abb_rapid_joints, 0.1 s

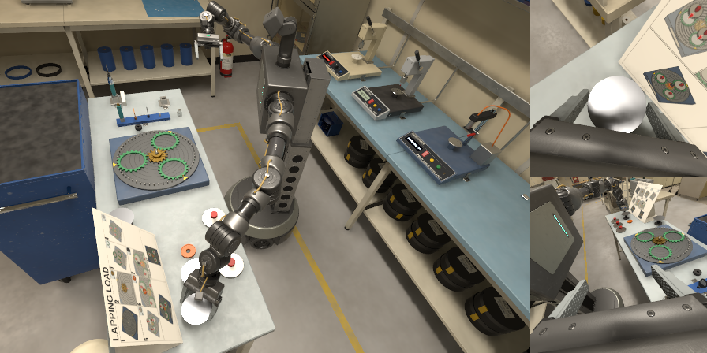R joints 73 61 -36 125 -64 44 -100, 389 -198 329, -12 87 -48, 99 16 4, 110. L joints 79 82 -87 37 -56 -2 -76, 365 934 64, 25 41 -87, 85 -52 0, 99. Torso joints 723. Base. Camera 306 1244 1093, -15 -65 -75, -99 6 14
T_ROB_R: MoveAbsJ [73.5,61.5,-35.9,125.2,-63.8,44.2,-100.3], vmax, fine, tool0;
T_ROB_R: g_MoveTo 110.0;
T_ROB_L: MoveAbsJ [79.2,82.0,-86.6,36.5,-56.3,-2.2,-75.9], vmax, fine, tool0;
T_ROB_L: g_MoveTo 99.1;
Set_torso [723.3];
Set_base [0.0,0.0,0.0];

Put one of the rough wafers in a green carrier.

T_ROB_L: MoveAbsJ [80.4,82.4,-86.2,37.3,-57.4,-3.2,-76.4], vmax, fine, tool0;
T_ROB_L: g_MoveTo 96.2;
